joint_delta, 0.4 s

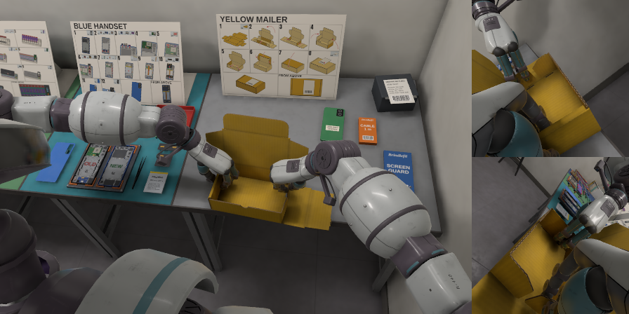R joints 57 62 -52 110 90 -54 -67, 605 -242 50, 26 2 -97, -5 100 1, 0, tips 21 50 153, 32 67 154, 5 69 154. L joints 93 37 -98 106 84 -42 -23, 582 -29 30, 0 3 -100, -4 100 3, 4, tips 21 -46 152, 29 -71 154, 6 -72 153. Torso joints 496. Base. Camera 22 -358 986, 55 25 -79, 29 -95 -10

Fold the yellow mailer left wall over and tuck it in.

R474516504523471553489500t505532485i496479490m501488494 L498499498496498500498496t502487496i500508497m500503499 B500500500
